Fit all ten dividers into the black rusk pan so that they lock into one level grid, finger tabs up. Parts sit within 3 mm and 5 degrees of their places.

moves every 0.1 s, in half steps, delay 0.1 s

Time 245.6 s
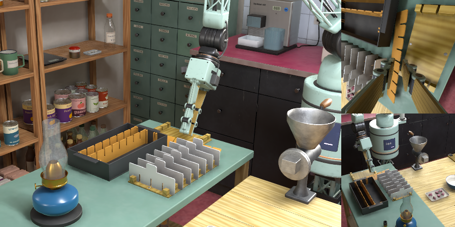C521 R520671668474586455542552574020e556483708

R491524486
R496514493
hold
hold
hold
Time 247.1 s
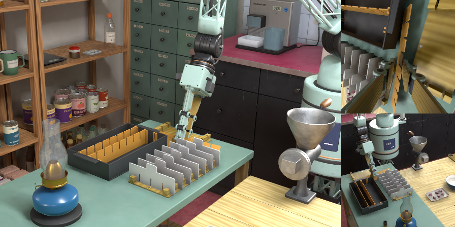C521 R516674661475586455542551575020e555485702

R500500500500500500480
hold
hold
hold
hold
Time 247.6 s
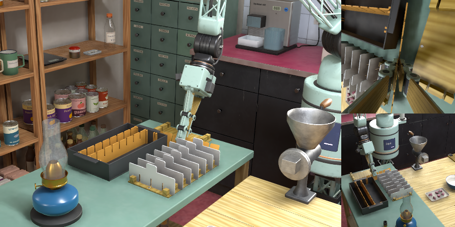C521 R516674661475586455542551575002e555485702

hold
R500496503
R504480510
R512462520
R516450526
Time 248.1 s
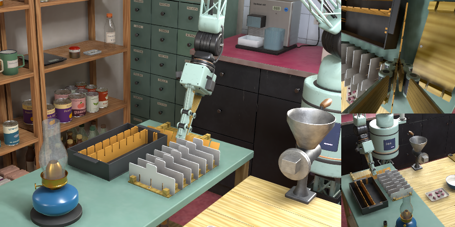C521 R517669663474586455542552575002e559481704

R515444528
R513440524
R510440518
R506446508
R503456503
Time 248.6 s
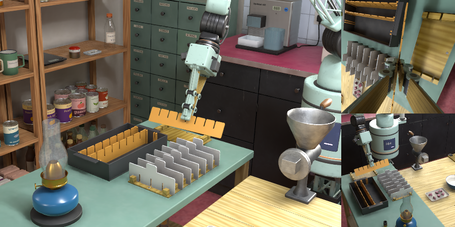C521 R520652668474586455542551575002e574468711

R500476500
hold
R497500500
hold
hold
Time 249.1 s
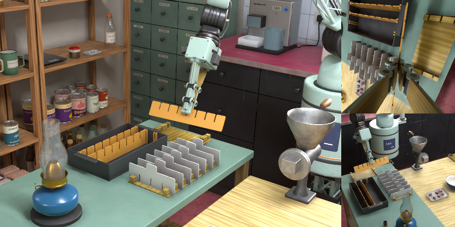C521 R520650669475586455542551575002e577466712

R491500492503492500500
R481498485507484501500
R470498477510476501500
R465496473511470503500
R461496471513468504500
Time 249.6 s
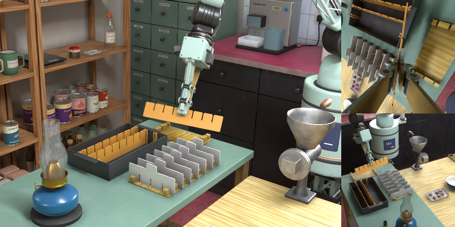C521 R513650663483589458525545586002e575467708

R461496471513468507500
R460496470513468507500
R460494470511468505500
R460494470513466504500
R460496470514466505500
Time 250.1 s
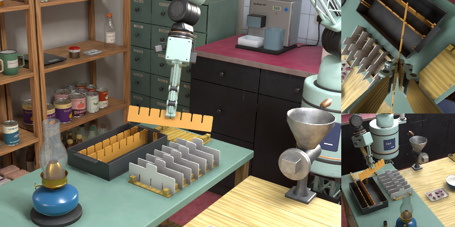C521 R503649656492593465497535594002e572471701

R457498470513466507500
R460496470513466507500
R460496470513468504500
R458496468513468504500
R460498470514466505500
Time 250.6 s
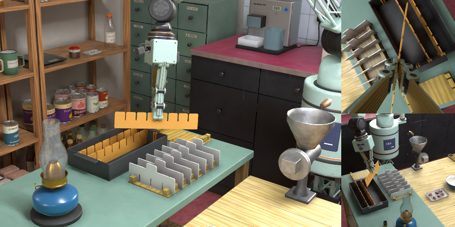C521 R492648648499597476466522591002e566477692

R460498470513466507500
R458496468513466507500
R460496470513466504500
R461498468513466504500
R460500470513466507500
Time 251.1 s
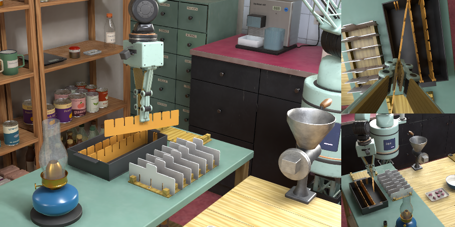C521 R481647639502599490437509577002e561485682

R460508470513468507500
R461518471513468507500
R471532478509476505500
R486538489504488504500
R494526497
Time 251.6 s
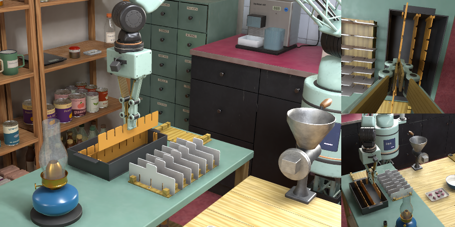C521 R472653633500600500420500559002e555495672

R500510500
hold
R501500499500500500500
hold
R500504500501498499500
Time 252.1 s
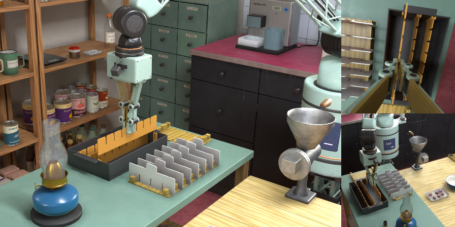C521 R472655633499600500419500559002e555495672

R501512501
R500518500499500499500
R500520500
R500522500
R500526500
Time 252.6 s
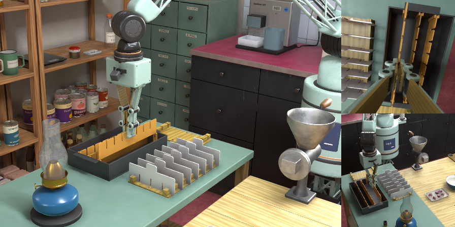C521 R472659633500600499419501559002e553498671

R500532500
R500536500
R500536500
R501532501
R500526500
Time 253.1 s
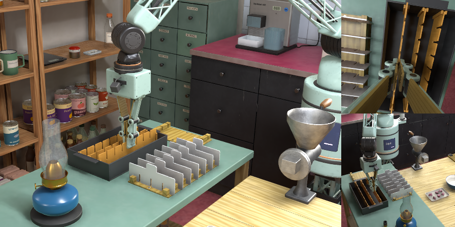C521 R472669633500600499419501559002e549503670

R500520500
hold
R500504500
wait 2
R500504500500500500510
R500504500500500500508
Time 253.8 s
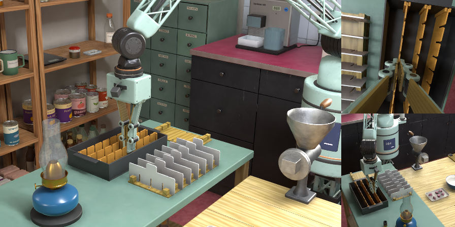C521 R472671633500600499419501559002e548505669

hold
hold
hold
hold
R500490500500500500504
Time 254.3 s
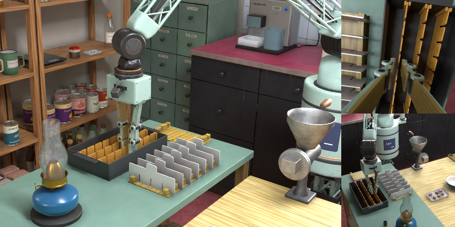C521 R472672633500600499419501559016e548505669

R500468500
R504444501500496500500
R514430502501488499500
R526434502501480499500
R537454502501470499500
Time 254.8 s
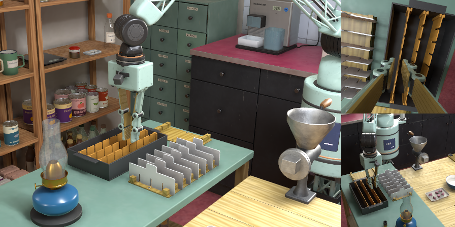C521 R475657633500600499414500552020e555495672

R547476503501464499500
R547492503501464499500
R545498505500464497500
R545502505500464497500
R545500505500464497500
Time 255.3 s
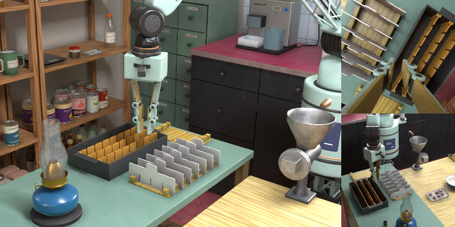C521 R489654634500600500401500516020e563487672

R547498503500464500500
R547500503501462499500
R547500503500462497500
R545500505500464497500
R547500506501464499500
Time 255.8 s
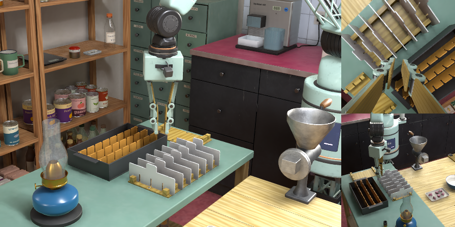C521 R501654636500600500402500480020e569482672

R545498505501464499500
R545498505500464497500
R545500505500464497500
R547500503501464499500
R547500503501464499500
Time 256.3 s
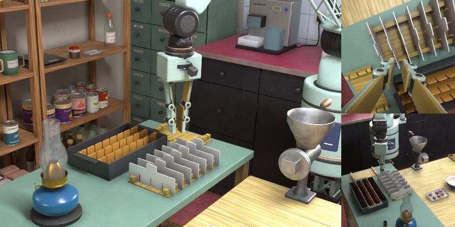C521 R513654637499600500413499450020e576476672

R545500505500464497500
R544500506500464497500
R545502505501464499500
R542514502500468500500
R534530502500474497500
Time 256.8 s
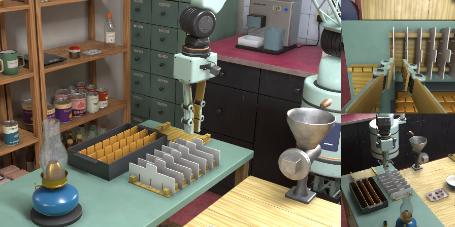C521 R525655637499600500435499424020e581473672

R521540504500484497500
R509542503
R501530501500498500500
R500516500
hold
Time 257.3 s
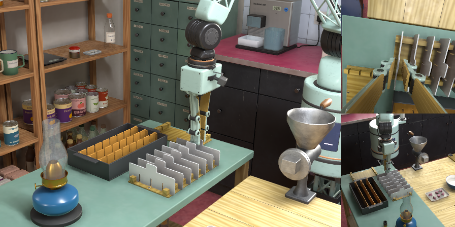C521 R528664638500600500442500419020e577477669

hold
hold
R500500500500500500480
hold
hold
hold
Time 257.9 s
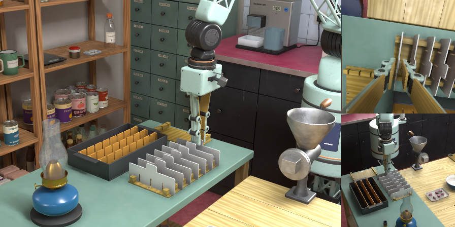C521 R528664638500600500442500419003e577477669

hold
hold
R500492500
R500472500
R494450503
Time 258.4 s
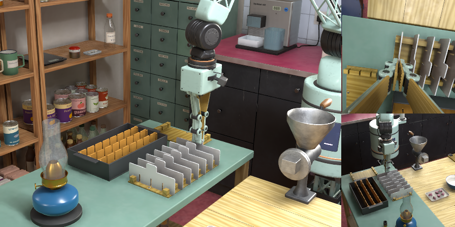C521 R528662638500600500442500419001e579475670

R483436509
R465436516
R443448525
R427466533
R416484539
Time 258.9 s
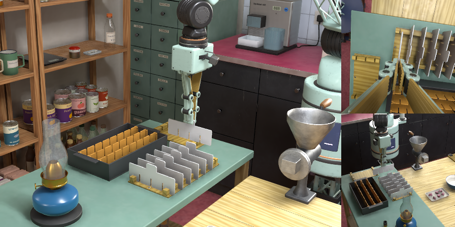C521 R514646644501600500442500419001e581470678

R412494540
R410500542
R412502543
R413502542
R419502536
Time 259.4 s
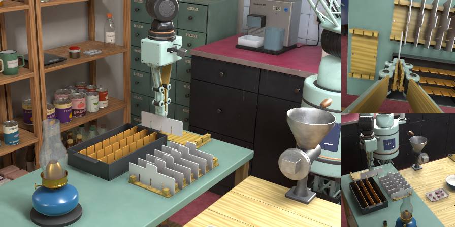C521 R490646656502600500442501419001e568477686

R433502530
R448506525
R462510519
R473514511
R487508505
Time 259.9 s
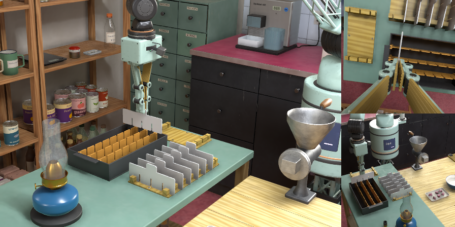C521 R479648661501600500442500419001e561483689

hold
hold
hold
R500506500
R500512500
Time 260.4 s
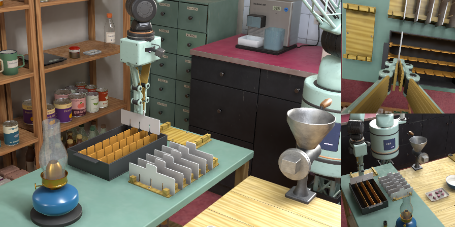C521 R479648661500600500442500419001e560483689

R500518500
R500520500
R500522500
R500526500
R500532500
